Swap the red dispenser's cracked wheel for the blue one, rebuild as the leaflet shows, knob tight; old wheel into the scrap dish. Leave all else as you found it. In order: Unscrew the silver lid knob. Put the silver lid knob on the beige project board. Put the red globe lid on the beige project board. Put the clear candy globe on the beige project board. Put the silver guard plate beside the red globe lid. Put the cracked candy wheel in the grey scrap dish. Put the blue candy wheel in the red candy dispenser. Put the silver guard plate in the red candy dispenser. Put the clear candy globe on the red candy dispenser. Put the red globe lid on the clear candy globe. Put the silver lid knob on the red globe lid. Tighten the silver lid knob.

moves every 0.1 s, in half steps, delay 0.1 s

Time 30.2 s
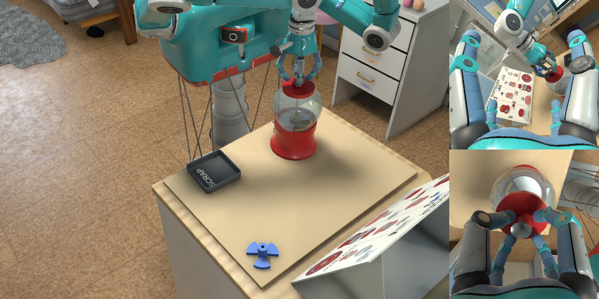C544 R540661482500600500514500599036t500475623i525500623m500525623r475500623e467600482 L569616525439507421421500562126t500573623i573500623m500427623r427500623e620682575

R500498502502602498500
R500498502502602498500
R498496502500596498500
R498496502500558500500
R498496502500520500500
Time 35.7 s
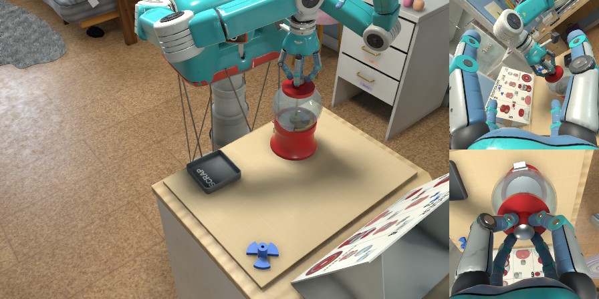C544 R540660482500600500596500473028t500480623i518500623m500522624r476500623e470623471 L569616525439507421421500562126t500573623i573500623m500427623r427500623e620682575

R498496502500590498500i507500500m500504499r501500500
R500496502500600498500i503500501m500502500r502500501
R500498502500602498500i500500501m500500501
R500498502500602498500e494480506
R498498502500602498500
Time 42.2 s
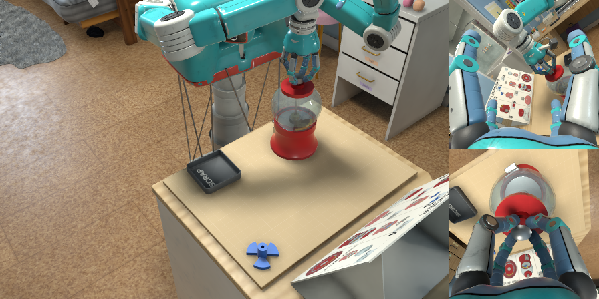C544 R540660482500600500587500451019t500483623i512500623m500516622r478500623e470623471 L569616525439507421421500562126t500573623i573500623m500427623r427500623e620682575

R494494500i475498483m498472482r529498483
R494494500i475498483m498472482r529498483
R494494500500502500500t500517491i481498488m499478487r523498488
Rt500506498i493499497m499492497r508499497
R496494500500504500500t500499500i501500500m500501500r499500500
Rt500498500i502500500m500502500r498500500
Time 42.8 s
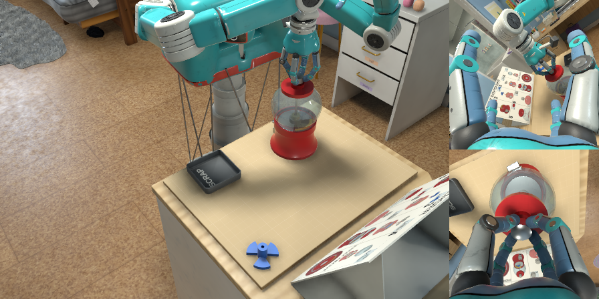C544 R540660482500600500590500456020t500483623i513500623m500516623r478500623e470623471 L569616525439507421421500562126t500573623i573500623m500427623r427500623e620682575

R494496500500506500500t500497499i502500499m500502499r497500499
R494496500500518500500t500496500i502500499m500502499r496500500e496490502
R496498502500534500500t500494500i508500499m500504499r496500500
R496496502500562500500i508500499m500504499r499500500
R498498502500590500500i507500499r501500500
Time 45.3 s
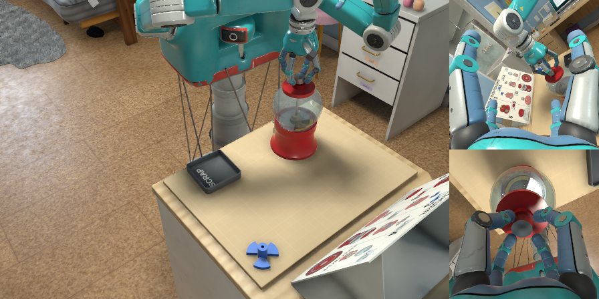C544 R540660482500600500420500560037t500475623i525500623m500525623r475500623e467607477 L569616525439507421421500562126t500573623i573500623m500427623r427500623e620682575

Rt500505500i496500500m500497500r504500500
R500498502t500506500i495500500m500496500
R500496502500498500500i495500500r505500500
Rt500500499i495500500m500496500r505500500
R498496504500494500500i495500500m500496500r505500500
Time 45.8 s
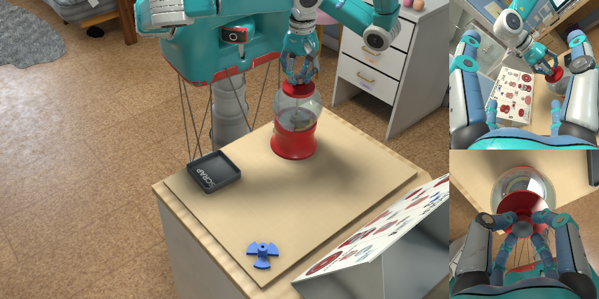C544 R540660482500600500420500560030t500479624i521500623m500522623r479500623e467607477 L569616525439507421421500562126t500573623i573500623m500427623r427500623e620682575

R498498504500484500500t500500499i495500500m500496500r501500500
R498498502500468500500i499500500m500496501r499500500
R498496502500438502500i500500499m500496500
R500496502498410502500m500495500e502512494
R500498502498396502500t500501500m500494500
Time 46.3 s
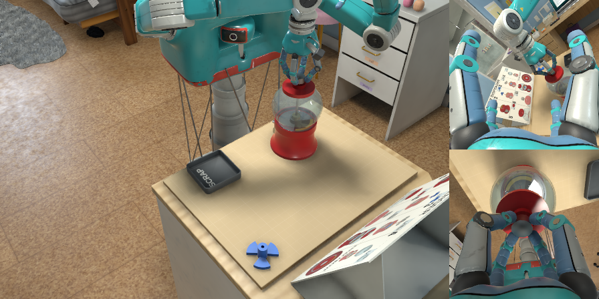C544 R540660482500600500407500536027t500477623i519500624m500517623r480500624e467609476 L569616525439507421421500562126t500573623i573500623m500427623r427500623e620682575

R500496504498392502500t500504499i493500498m500495498r506500498
R500496502500392502500t500512495i481500491m500484491r517500492
R500496502500394502500t500519490i471500483m500475483r526500485
R500496504500394500500t500520489i469500480m500473480r525500484
R500496504500392500500t500518490i470500481m500474482r523500486e502514494
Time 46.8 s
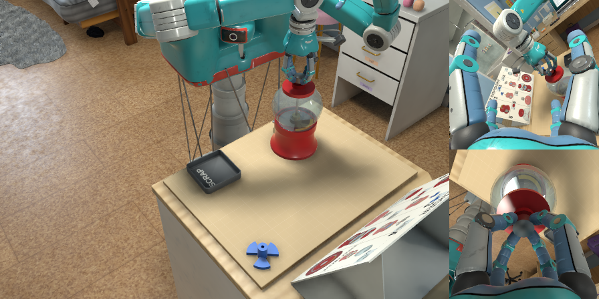C544 R540660481499600500420500440021t500480623i519500623m500514623r485500621e468614474 L569616524439507421421500562126t500573623i573500623m500427623r427500623e620682575

R500496504498392502500
R500494506498394502500
R500496508500392502500m501475483
R498496508500392502500
R498496506500392502500
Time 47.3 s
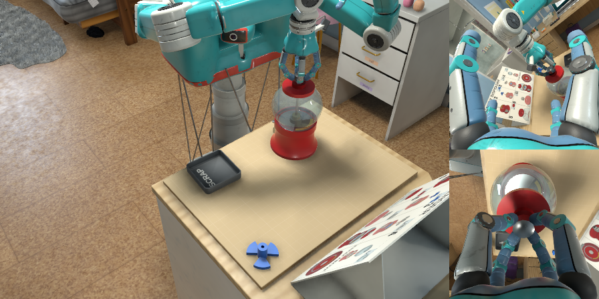C544 R540660481500600500508500400020t500480622i518500623m500514622r485500621e469618472 L569616524439507421421500562126t500573623i573500623m500427623r427500623e620682575

R498496506500392502500
R496496506500394502500
R496496508498400502500e502506498
R496496506498436502500m501475483
Rm501475483
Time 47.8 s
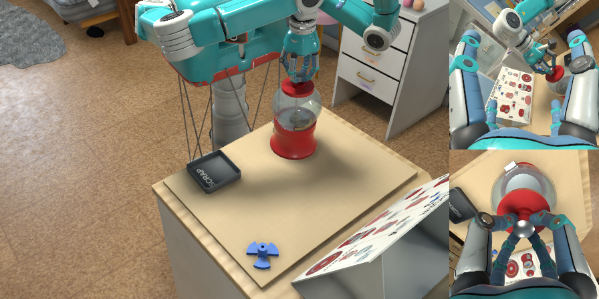C544 R540660481501600500588499452020t500480622i518500623m500514622r485500621e470622471 L569616524439507421421500562126t500573623i573500623m500427623r427500623e620682575

Rm502475483
Rm502475483
R496494506m502475483
R496478506m502475483
R494460504m502475483e497472510
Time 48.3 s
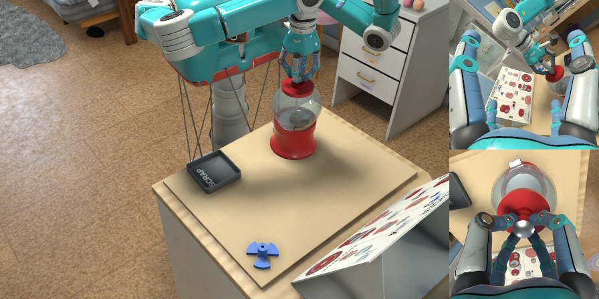C544 R540659482500600500592500461020t500480622i518500623m500514622r485500621e470622471 L569616524439507421421500562126t500573623i573500623m500427623r427500623e620682575

R489460487500506500500t500512494i478500488m502482489r515500492e487464509
R482470467500514500500t500513494i477500488m502481489r516500492e480474503
R468484442500522500500t500515492i474500484m502478486r519500489
R455492419500532500500t500517491i471500482m502476484r522500487
R448498409500536500500t500518490i470500481m502475483r523500486
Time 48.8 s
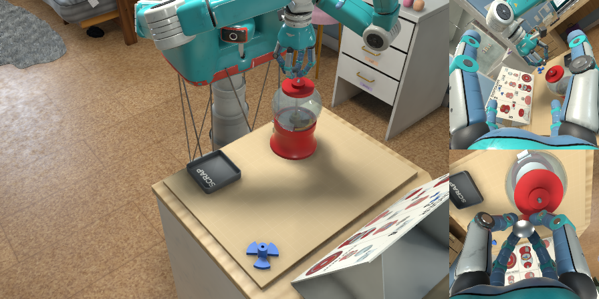C544 R535652472500600500587500450020t500480622i518500623m500514622r485500621e465616472 L569616525439507421421500562126t500573623i573500623m500427623r427500623e620682575

R448502409500536500500m503475483
R451512413500536500500t500515492i474500484m503478486r519500489
R455522417500538500500t500512494i478500488m503482489r515500492
R459538425500538500500m503482490
R462552434498538500500m503482490
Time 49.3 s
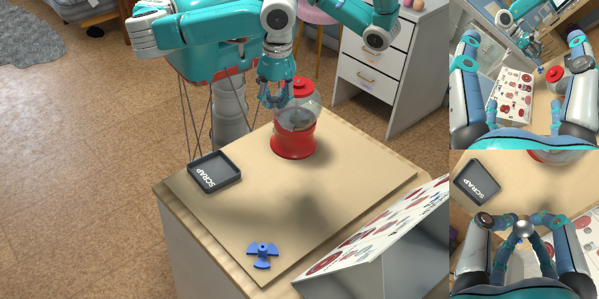C544 R522657448500600500564501423020t500480622i518500623m500514622r485500621e455620468 L569616525439507421421500562126t500573623i573500623m500427623r427500623e620682575

R467568444498536500500t501514493i475500485m503480487r518500490
R471578450500536498500t501516492i473500483m503477485r520500488
R475588454500536498500t501515493i475500485m503479487r518500490
R477592456500536500500t501512495i477500488m503482490r515500493
R478592461500536500500m504482490e493540492
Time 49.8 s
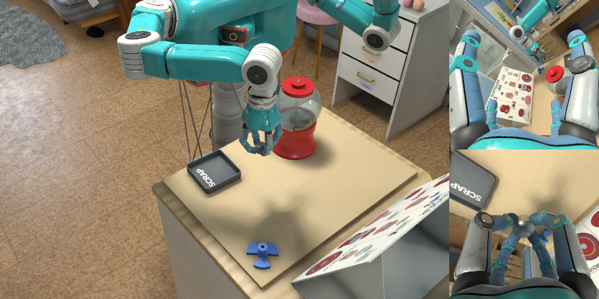C544 R513679433500600500533500406020t500480622i518500623m500514622r485500621e448630465 L569616525439507421421500562126t500573623i573500623m500427623r427500623e620682575

R478592463498534500500i477500487m504482489e495544492
R480590467498530500500t501515493i475500485m504480487r518500490e495548492
R486586473500524498500t501513494i477500487m504482489r516500492
R493576486500512498500t501513494m504482489r515500492
R496566496498504500500t501513494m504482490
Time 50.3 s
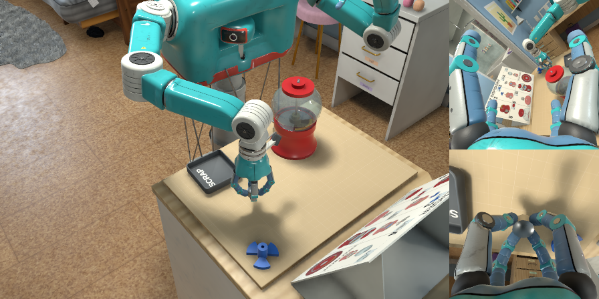C544 R509704424500600501506501400021t500480623i518500623m500514622r484500622e447643463 L569616525439507421421500562126t500573623i573500623m500427623r427500623e620682575

R498548500t501513494m504482490
R500530502t501513494m504482490
R500512502t501513494m504482490
Rt501513494m504482490r515500493
Rt501513494m504482489
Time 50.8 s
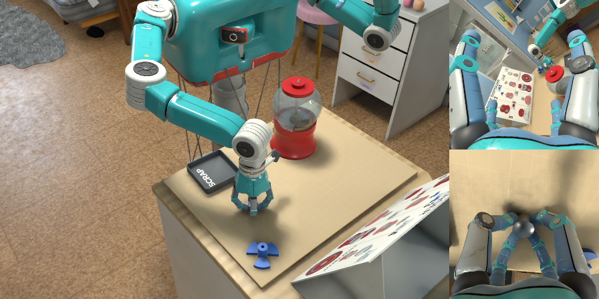C544 R508714423500600500505500400021t500480623i518500623m500514622r484500622e448649462 L569616525439507421421500562126t500573623i573500623m500427623r427500623e620682575

Rt501513494m504482489
Rt501510496i482500491m502486493r511500495
Rt500503499i493500498m501495498r504500499
R500496502500498500500t500499500i501500500m500501500r499500500
Rt500498500i502500500m500502500r498500500
R500494502500500500500t500497500i503500500m500503500r497500500
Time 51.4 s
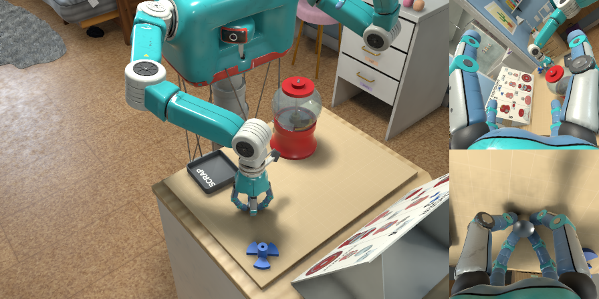C544 R508714423500600500506500400023t500479623i519500624m500515623r483500622e448649462 L569616525439507421421500562126t500573623i573500623m500427623r427500623e620682575

R498476502500502500500t500496500i503500500m500504500r496500500
R500452506500502498500t500488500i513500500m500517500r486500501
R503432520502508494500t500487500i514500500m500518500r484500501
R506420538505516488500t500491500m500516500r486500501
R511422555507522482500
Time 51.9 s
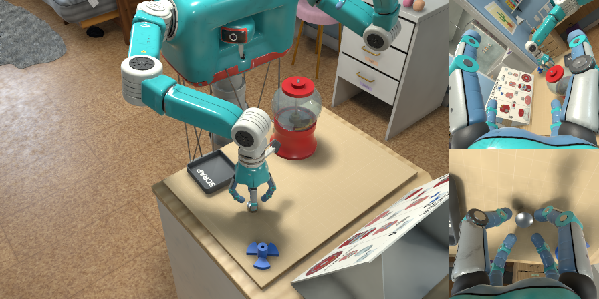C544 R509706425502600501503501400046t500468623i530500624m500527623r472500623e446644462 L569616525439507421421500562126t500573623i573500623m500427623r427500623e620682575

R512426565507524478500r496500500
R514428569507526476500
R514428569509528477500
R514430569509528477500
R514430569509528477500
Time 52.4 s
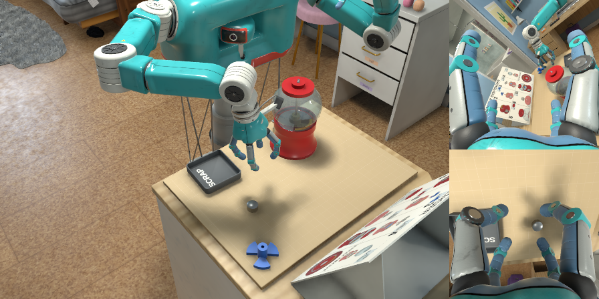C544 R513685442521598504480509402059t500464623i536500624m500536623r464500623e433636464 L569616525439507421421500562126t500573623i573500623m500427623r427500623e620682575

R514430569509528477500
R514430569507526476500
R516430569507526476500
R518432569509528477500e477470513
R526440564509528477500e489474509
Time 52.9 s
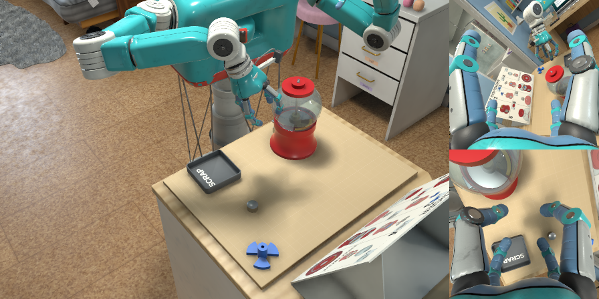C544 R518666460543590502459522412059t500464623i536500624m500536623r464500623e423630467 L569616525439507421421500562126t500573623i573500623m500427623r427500623e620682575

R536448558509526477500e502476506
R547460555509526477500e516482501
R555468549507528476500
R563476544507526476500
R566484536507524478500
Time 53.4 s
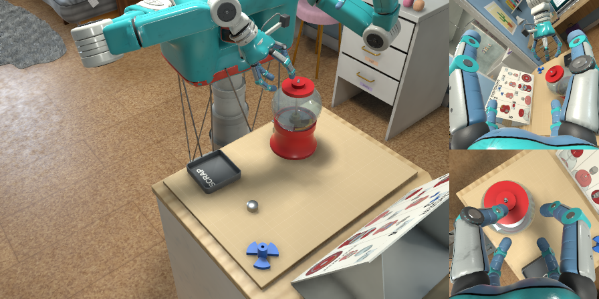C544 R529654476561579495444539427059t500464623i536500624m500536623r464500623e426623468 L569616525439507421421500562126t500573623i573500623m500427623r427500623e620682575

R555492525507518484500
R539496516505512488500
R520498507502508494500
hold
hold
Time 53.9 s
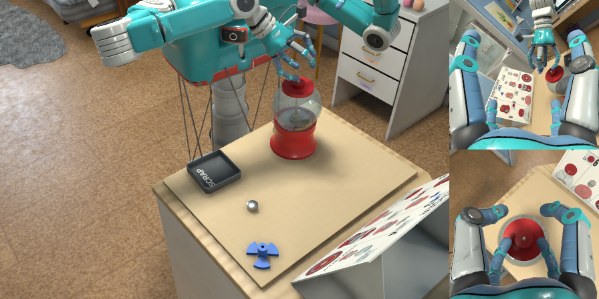C544 R542652481570571489439550439059t500464623i536500624m500536623r464500623e436623467 L569616525439507421421500562126t500573623i573500623m500427623r427500623e620682575

R498496502
R498500502
R500516502
R500534502
R500540502
R500534502
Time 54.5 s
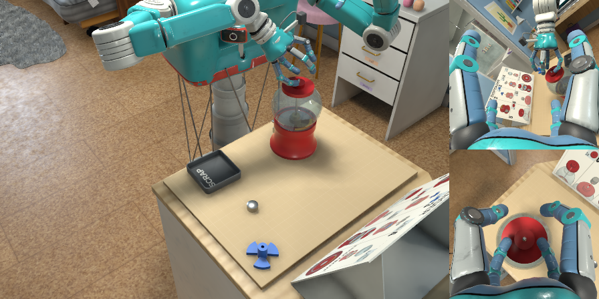C544 R543657481570571488439550439059t500464623i536500624m500536623r464500623e436625466 L569616525439507421421500562126t500573623i573500623m500427623r427500623e620682575

R500518502
hold
R498502500r498500500
hold
Rt500504500i495500499m500497500r503500500
R498502500t500512500i488500499m500489500r510500500
R498504500t500504499i494500498m500495499r505500499
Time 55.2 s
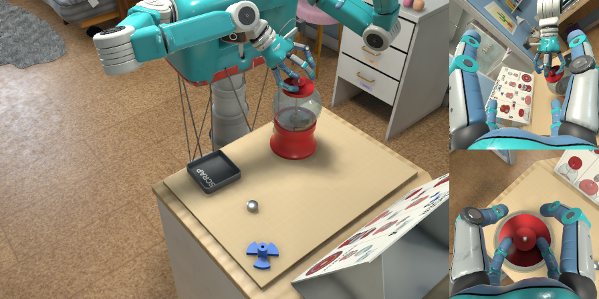C544 R543660482570571488439550439057t500465623i535500624m500535623r466500623e436627465 L569616525439507421421500562126t500573623i573500623m500427623r427500623e620682575

R500504502t500505498i490500497m500491498r509500498
R500502502t500505497i488500496m500488496r512500496e500494502
R500502502m500488496r512500496
Ri493500498
Ri498500499
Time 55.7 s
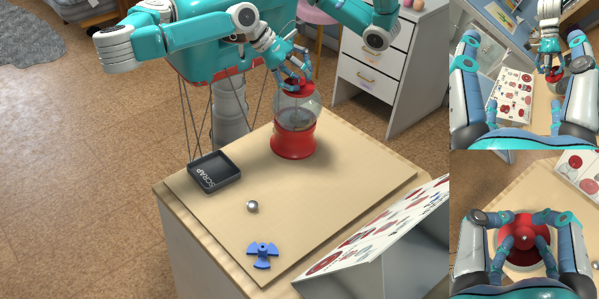C544 R542661481570571488439550439040t500475621i520500620m500529622r472500622e436626466 L569616525439507421421500562126t500573623i573500623m500427623r427500623e620682575

hold
R500492502
R500480502
R500462502
R498450502
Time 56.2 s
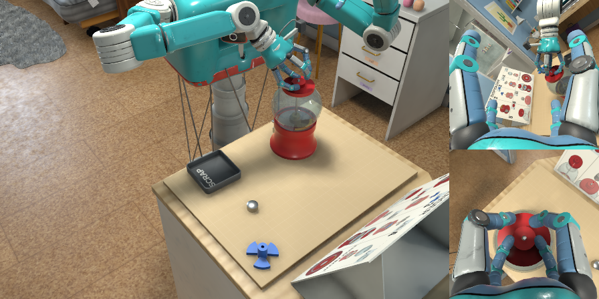C544 R543660481569571489439550439039t500477620i518500619m500529622r472500622e436626466 L569616525439507421421500562126t500573623i573500623m500427623r427500623e620682575

R498454502
R500464502
R500478502
hold
hold
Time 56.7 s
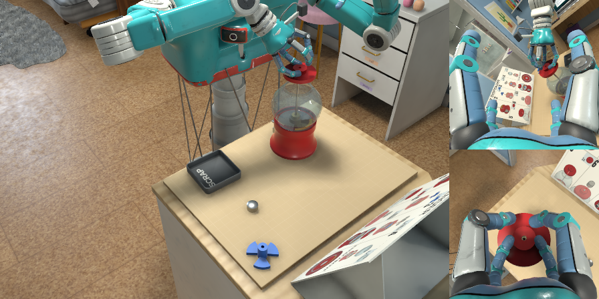C544 R543650481570571488439550439039t500477620i518500619m500529622r472500622e436622467 L569616525439507421421500562126t500573623i573500623m500427623r427500623e620682575

hold
hold
hold
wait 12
R489494483
R478490463500504500500
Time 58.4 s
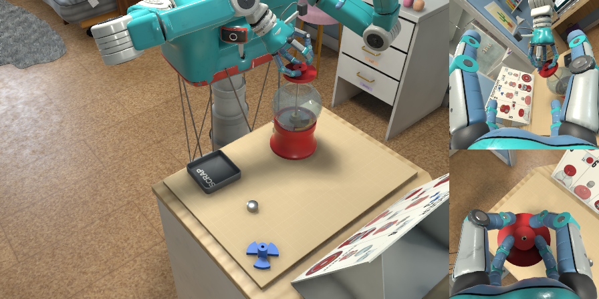C544 R543650481570571488439550439039t500477620i518500619m500529622r472500622e436622467 L569616525439507421421500562126t500573623i573500623m500427623r427500623e620682575

R466486440500506500500
R457486425500508500500
R453494417500510500500
R453506415500510500500
R457528421498510500500e457514507
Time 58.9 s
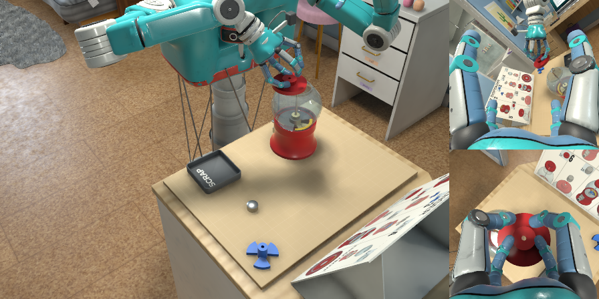C544 R533649464569571484435550443039t500477620i518500619m500529622r472500622e425624468 L569616525439507421421500562126t500573623i573500623m500427623r427500623e620682575

R462550432498512500500
R473572452500512500500
R484588471500512500500
R493598488500510500500
R496600496500508500500
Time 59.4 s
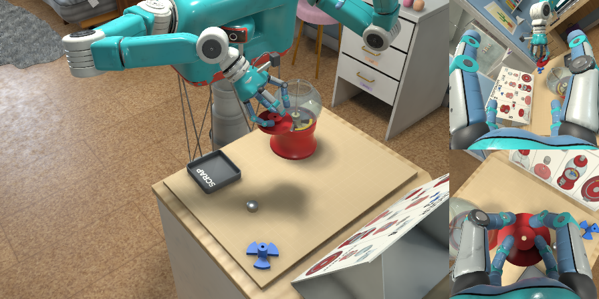C544 R525665448567571477429550450039t500477620i518500619m500529622r472500622e417631469 L569616525439507421421500562126t500573623i573500623m500427623r427500623e620682575

R498600502500508500500
R500596502498508500500
R500592502500506500500e508542493
R500584500500506500500
R500574500
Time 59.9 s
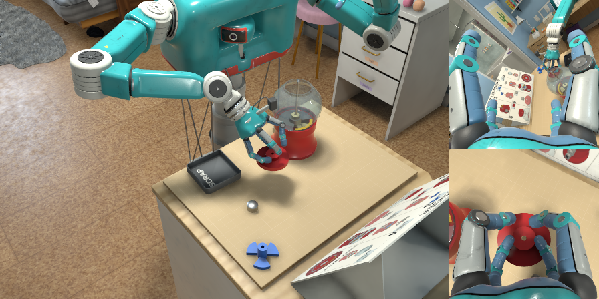C544 R524693447565571472426550455039t500477620i518500619m500529622r472500622e418643467 L569616525439507421421500562126t500573623i573500623m500427623r427500623e620682575

R500562502
R498544502
R498526502
R500510502
R500500502
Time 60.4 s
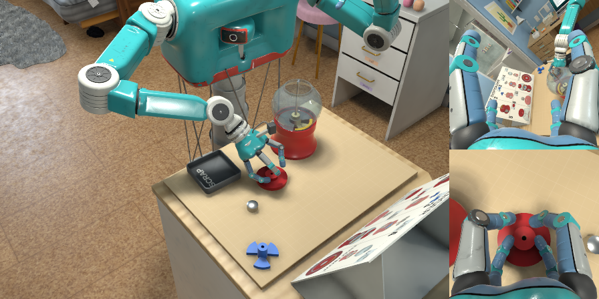C544 R524709447564571471425550456039t500477620i518500619m500529622r472500622e419653466 L569616525439507421421500562126t500573623i573500623m500427623r427500623e621682575

hold
hold
hold
hold
hold
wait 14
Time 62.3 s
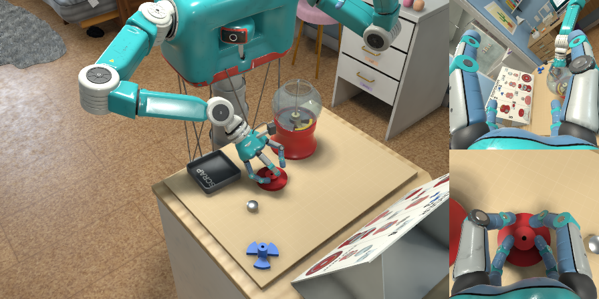C544 R524709447564571471425550456039t500477620i518500619m500529622r472500622e419653466 L569616525439507421421500562126t500573623i573500623m500427623r427500623e621682575

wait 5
R500500502500498500500
R500498502t500494503i507500503m500496500r503500500
R500496502t500474507i529500508m500518505r481500505
R500494502500502500500t500457504i549500506m500539503r460500503
R498496502t500459500i547500501m500543500r456500500
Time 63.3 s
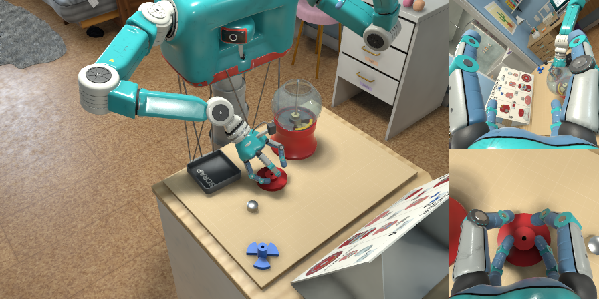C544 R524708447565571471426550455048t500469624i525500622m500531623r470500623e419653466 L569616525439507421421500562126t500573623i573500623m500427623r427500623e621682575

R496502500i532500496m500545493r454500493
R494512500t500488497m500542488r456500488
R492516500m500539484r457500484
R490502501m500522490r459500482
R486480505m500497502r458500480
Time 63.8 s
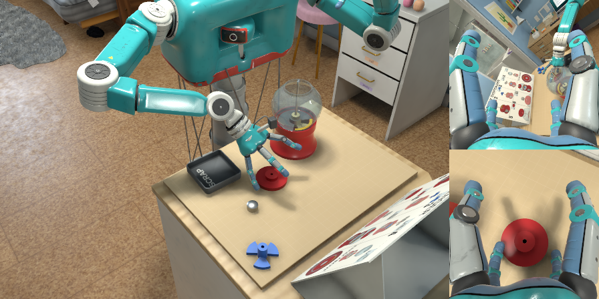C544 R525704447566570471426551456126t500428623i572500623m500580620r445500628e419651466 L569616525439507421421500562126t500573623i573500623m500427623r427500623e621682575

R477442509498496500500m500488506r495500497
R463422516500494500500r514500508e457442517 Le498500500
R447420519500494500500m500492503r519500511e442434528
R437422520500492500500
R433426522500492500500r507500503
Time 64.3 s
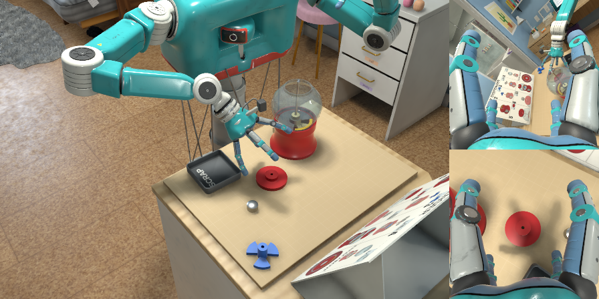C544 R517691450565571473427550454126t500427623i572500623m500574623r420500620e410640470 L569616525439507421421500562126t500573623i573500623m500427623r427500623e620682574

R436424526500492500500
R447424539500490502500
R465426552502486502500
R500444564502486502500
R534466572500488500500
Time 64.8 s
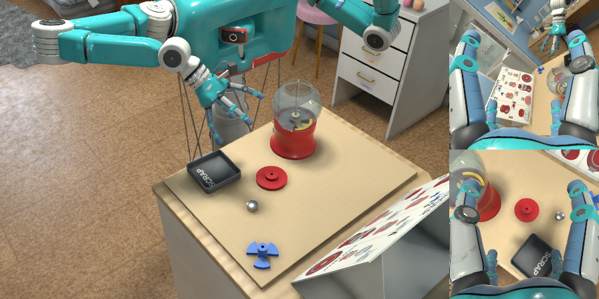C544 R502670459567571479431549447126t500427623i573500623m500573623r427500623e394628483 L569616525439507421421500562126t500573623i573500623m500427623r427500623e620682574

R560486574500488500500
R572500569500490500500e573502450
R572506563500492500500e583502451
R567508556500492500500e581504459
R549506543
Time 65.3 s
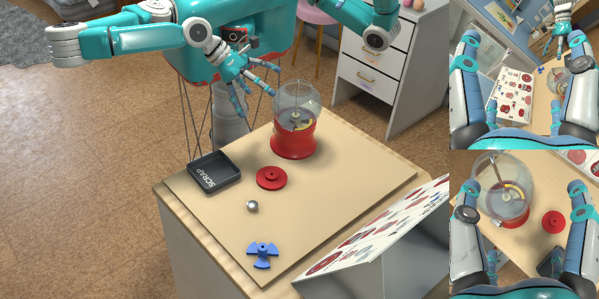C544 R517667478568572486437549440126t500427623i573500623m500573623r427500623e409628473 L569616525439507421421500561126t500573623i573500623m500427623r427500623e620682575

R534502528500498500500
R517500515500498500500
R504498506
hold
hold
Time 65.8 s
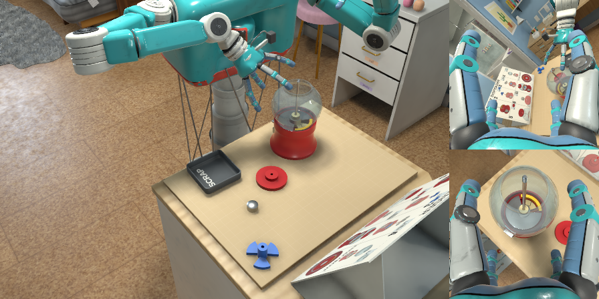C544 R525669484568572488438549439126t500427623i573500623m500573623r427500623e420628468 L569616525439507421421500562126t500573623i573500623m500427623r427500623e620682575

Rt500494497i506500497m500506497r495500497
hold
Rr495500497
Ri503500499r497500499
hold
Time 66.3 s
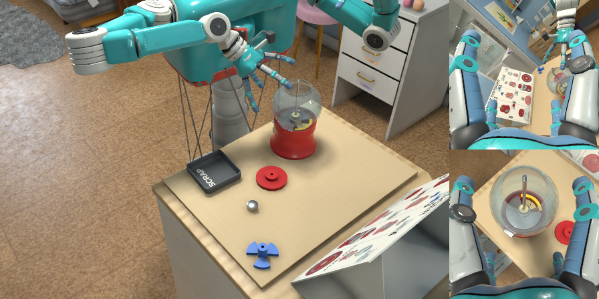C544 R525669484569572488438549439126t500421620i578500620m500578620r422500620e419628469 L569616525439507421421500562126t500573623i573500623m500427623r427500623e620682575

hold
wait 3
R512510499
R524522497
R534530498
R536534496
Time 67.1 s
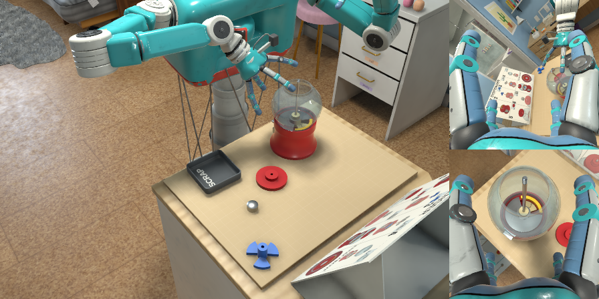C544 R528671484569572488438549439126t500421620i579500620m500578620r421500620e422630467 L569616525439507421421500562126t500573623i573500623m500427623r427500623e620682575

R532532496
R528528496
R524524497
R518518497
R510508501
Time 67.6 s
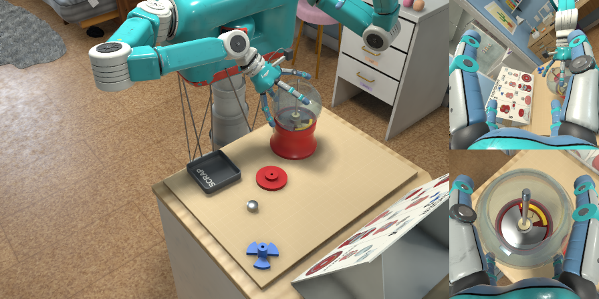C544 R537680483569572488438549439126t500421620i579500620m500578620r421500620e432637464 L569616525439507421421500561126t500573623i573500623m500427623r427500623e620682575

hold
hold
hold
Rt500515503i485500503m500485503r514500503
Rt500518503i482500503m500481503r518500503
Ri484500502r516500502
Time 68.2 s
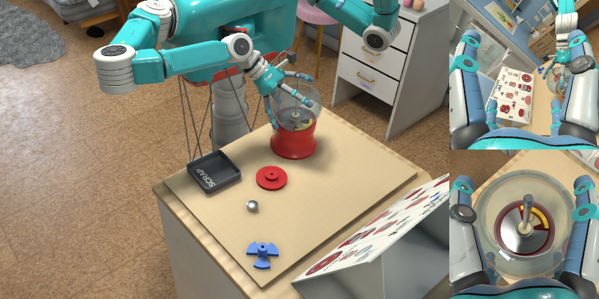C544 R538681483569572488438549439126t500424621i577500621m500576621r423500621e433638464 L569616525439507421421500562126t500573623i573500623m500427623r427500623e620682575

Rt500506501i498500501m500497501r506500500
Rt500504503i490500504m500489504r507500503
Rt500509504i482500505m500481505r514500504
Rt500513505i476500505m500475505r520500505
Rt500514504m500477504
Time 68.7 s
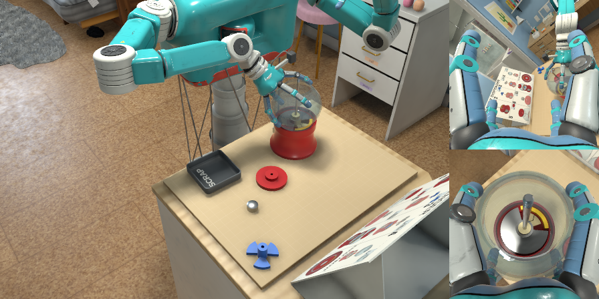C544 R538681483569572488438549439125t500430623i570500623m500569622r432500623e433638464 L569616525439507421421500562126t500573623i573500623m500427623r427500623e620682575

Ri478500504
Rt500513503
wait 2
R500484500
R500464502e500472504
R500438502
R498418504
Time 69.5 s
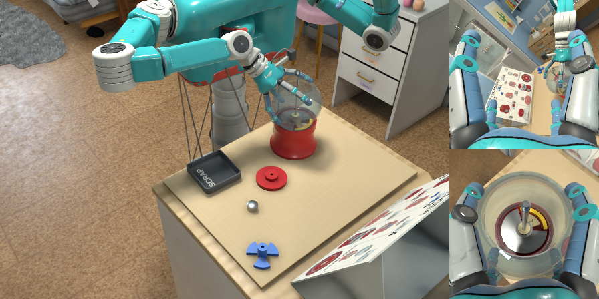C544 R538678482569572489438549439124t500431624i569500623m500568623r433500624e433635464 L569616524439507421421500562126t500573623i573500623m500427623r427500623e620682575

R498406502
R498402502
R500404502
R500410502
R498428502e501466512
